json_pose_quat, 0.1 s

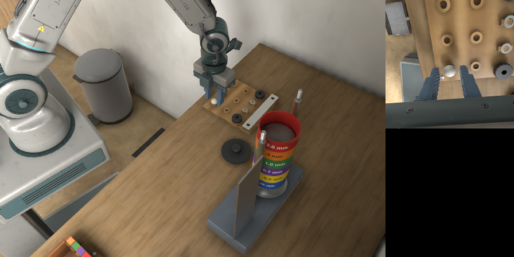R 507 -140 36, 0 0 -100, 22 -98 0, 32. Base. Camera 58 -698 822, 33 51 -79, 80 -60 -5
{"arm": {"position": [0.507, -0.140, 0.036], "rotation": [0.000, 0.994, 0.110, 0.000], "gripper": 0.032}, "base": [0.000, 0.000, 0.000]}

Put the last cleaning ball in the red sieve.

{"arm": {"position": [0.507, -0.140, 0.028]}}
